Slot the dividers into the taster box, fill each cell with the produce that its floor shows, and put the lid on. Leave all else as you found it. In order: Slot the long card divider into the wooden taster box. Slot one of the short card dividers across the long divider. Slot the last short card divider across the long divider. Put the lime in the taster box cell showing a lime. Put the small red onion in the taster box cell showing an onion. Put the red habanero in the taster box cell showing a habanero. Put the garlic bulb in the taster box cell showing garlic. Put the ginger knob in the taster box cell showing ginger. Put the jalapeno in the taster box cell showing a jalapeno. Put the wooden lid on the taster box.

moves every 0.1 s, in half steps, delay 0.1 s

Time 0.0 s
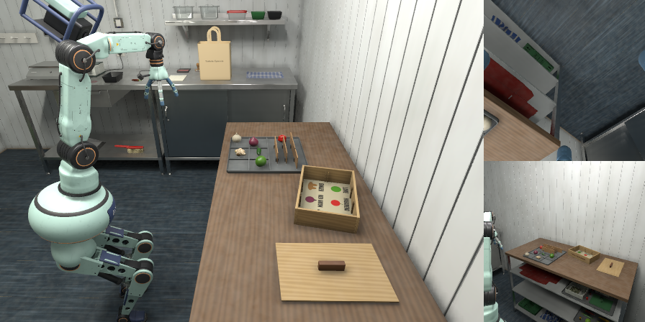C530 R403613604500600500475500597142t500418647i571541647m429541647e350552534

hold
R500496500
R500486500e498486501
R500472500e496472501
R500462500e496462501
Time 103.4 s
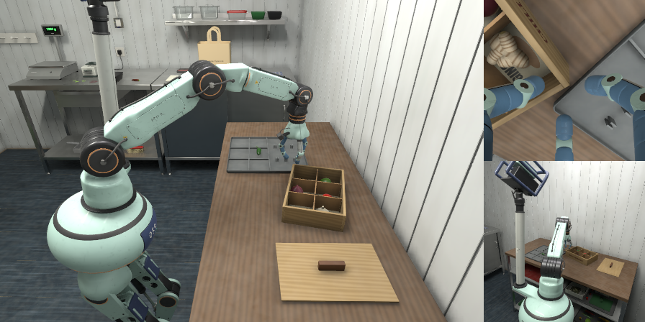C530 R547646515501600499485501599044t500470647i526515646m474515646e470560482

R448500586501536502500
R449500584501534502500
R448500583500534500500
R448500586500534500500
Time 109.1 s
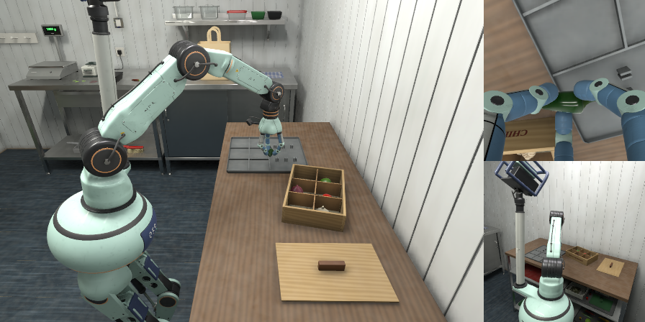C530 R526647526500600500581500559021t500484646i517509646m481510647e459547485

R524500395498512501500m510497496
R524502395498512501500
R526500394499512498500i492500497
R526500394499512498500t500502499
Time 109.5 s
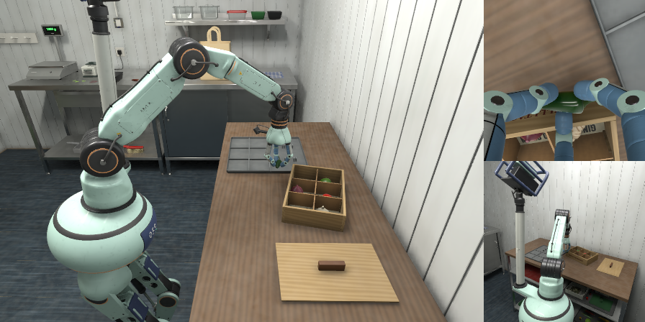C530 R531647503499600500586501551021t500484646i517509646m481510647e461543474

R524500395500512500500
R524500395498512501500
R524500395497514500500
R524502398499512498500
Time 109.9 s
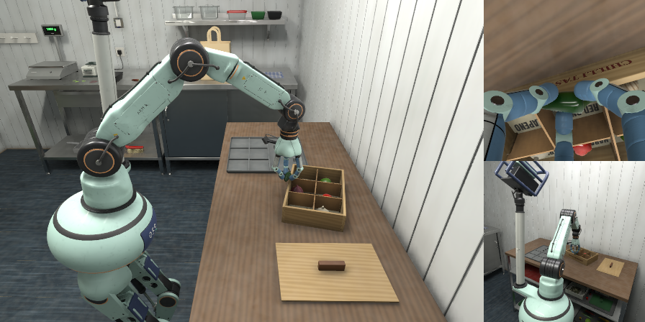C530 R536647482500600500590500543022t500484646i517510646m481510647e463543463

R523502401500512500500
R521500412498510501500
R518500431497506500500
R511500456499504498500
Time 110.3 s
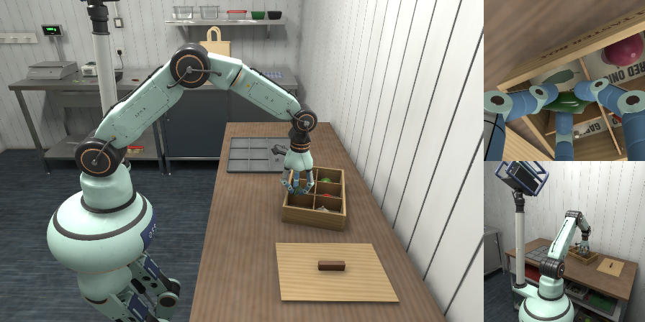C530 R541648460499600500594501535022t500484646i517510646m481510647e465545454

hold
R500500497
hold
hold
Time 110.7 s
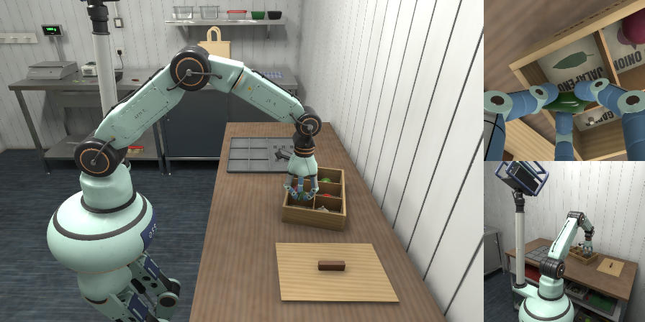C530 R544648452500600499595500533022t500484646i517510646m481510647e466545452

R500524500
R499548498m511497495
R499552498
R500542500
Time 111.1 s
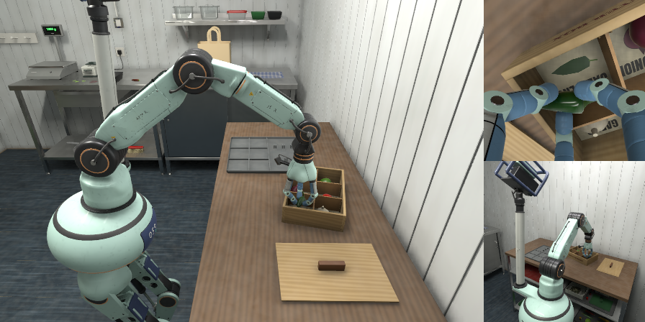C530 R543653452500600499595500532022t500484646i517510646m481510647e468548452

R500534500
R500524500
R500512500
hold
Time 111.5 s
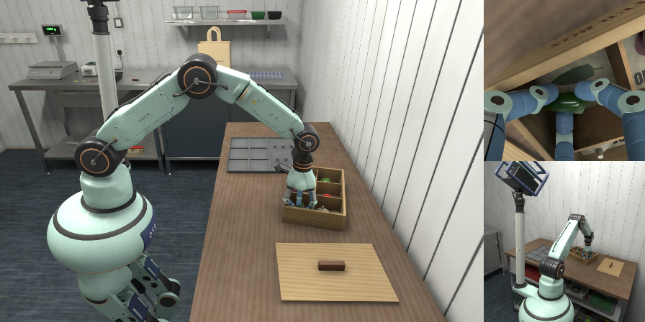C530 R543661452500600499595500532022t500484646i517510646m482511646e470551452

R500500500
hold
Rt500501500i494499498m508497497
R500498500i498500499m503499499
R500494500t500499500i501501500m499501500
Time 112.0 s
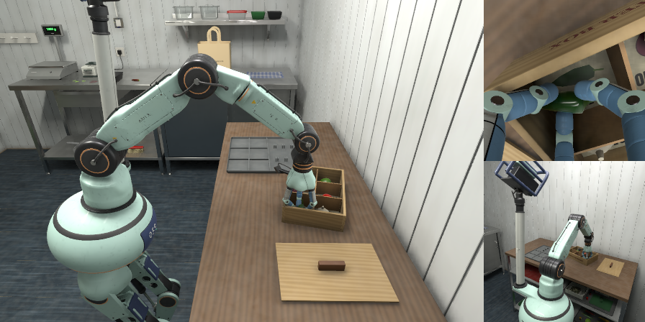C530 R543661452500600499595500532022t500484646i517510646m481511646e470551452

R500480500t500498500i502501500m498501500
R500464500i501501500
R500460500
R500466500t500497500i499500500m502499500
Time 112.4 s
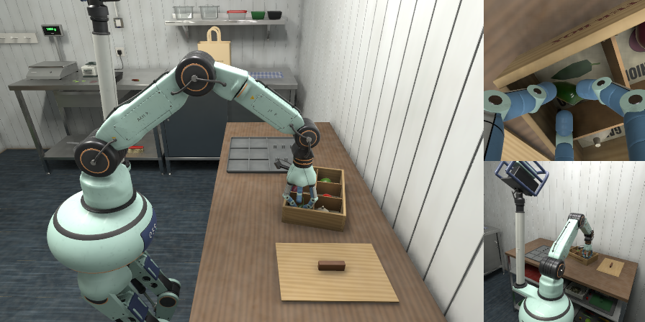C530 R544655452500600499595500533026t500482646i519511646m479512646e469549452

R500482500t500497500
R500494500
Rt500498500
hold
R500498497500498500500t500493500i506503500m495503500
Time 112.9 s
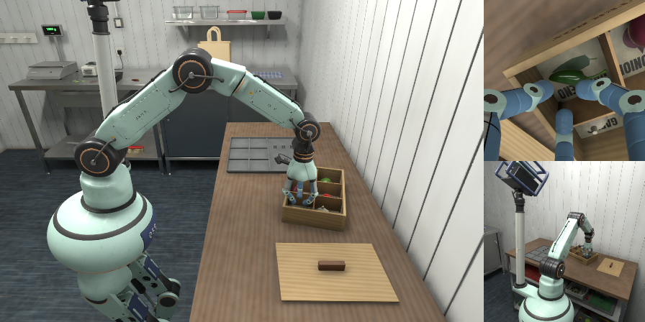C530 R543652452500600499595500533026t500479646i518511646m481511646e467547452

R502482486500490500500t500485500i513507500m488507500
R505468472500482500500m488507500
R509470454500474500500
R511484443498468501500
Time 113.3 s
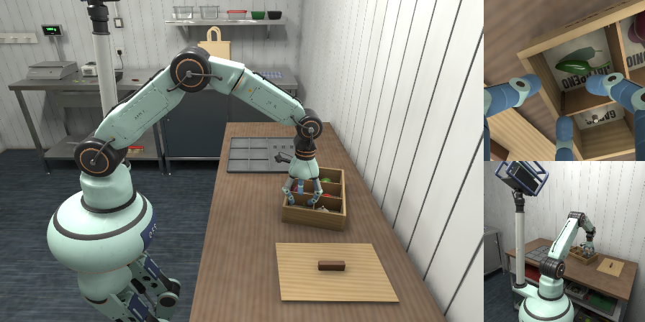C530 R544648449500600499592500539048t500467646i527516647m473516647e466546450

R512496438498466501500
R514500436500466500500
R514500436500466500500
R512500438500466500500
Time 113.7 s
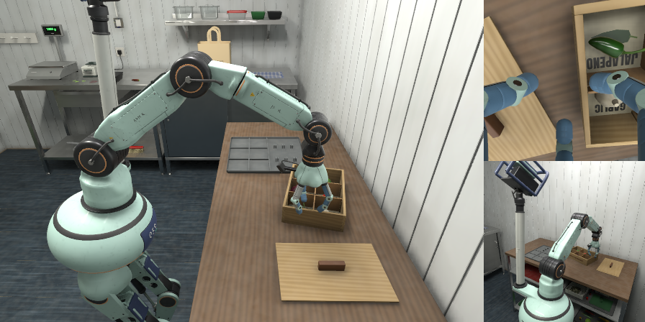C530 R547646436500600499580500561056t500464646i531518647m469518647e468548444

R512500438500464500500
R514500436500464500500
R514500436498466501500
R512500438498466501500
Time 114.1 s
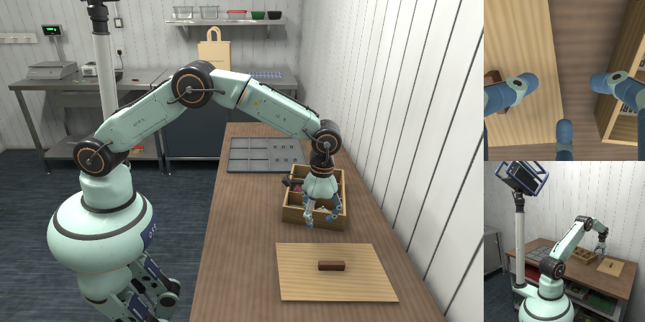C530 R550646421500600500558500581056t500464646i531518647m469518647e470552438

R512500438500466500500
R514500436500466500500
R514500436499466498500
R512502438499466498500
